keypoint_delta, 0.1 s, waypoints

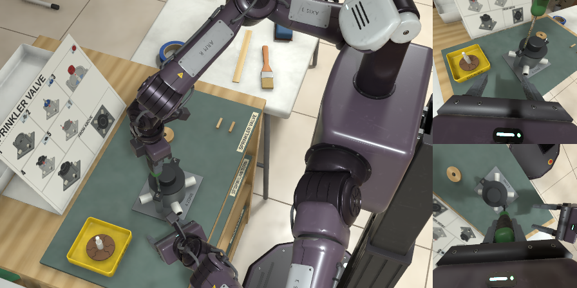R -137 1179 783, 0 100 0, 56 0 -83, 29. L -108 1303 662, -44 65 62, 82 0 58, 76. Base. Camera 1434, 1 81 58, 100 -1 0

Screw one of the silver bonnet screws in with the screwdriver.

R501500499510500471490500531 L501501500498498501498498501 B500500500
